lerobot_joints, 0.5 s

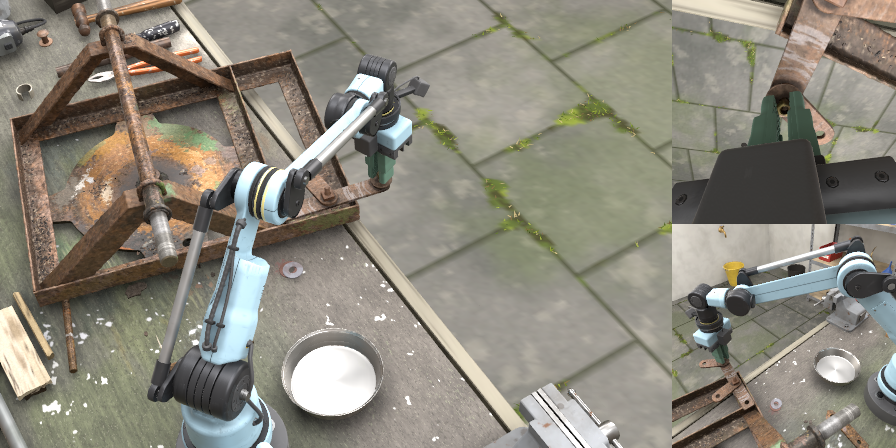R joints -35 48 108 0 90 -167, 430 295 86, 0 0 -100, -36 93 0, 12. Camera -148 -683 1299, 29 58 -76, 86 -50 -6
{"j1.pos": -34.6, "j2.pos": 47.5, "j3.pos": 108.3, "j4.pos": -0.3, "j5.pos": 90.1, "j6.pos": -166.8, "grip.pos": 13}

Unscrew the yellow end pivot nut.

{"j1.pos": -34.6, "j2.pos": 47.5, "j3.pos": 108.3, "j4.pos": -0.3, "j5.pos": 90.1, "j6.pos": -166.8, "grip.pos": 29}
